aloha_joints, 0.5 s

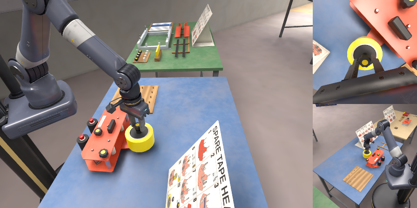R joints 55 49 82 1 49 104, 340 -403 115, 1 0 -100, -34 94 0, 39. Torso joints 576. Base. Camera 159 -918 625, 38 70 -61, 84 -53 -9
[0.966, 0.863, 1.428, 0.009, 0.851, 1.818, 0.35, 0.576, 0.000, 0.000, 0.000]

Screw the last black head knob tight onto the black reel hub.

[0.965, 0.863, 1.427, 0.004, 0.852, 0.717, 0.35, 0.576, 0.000, 0.000, 0.000]
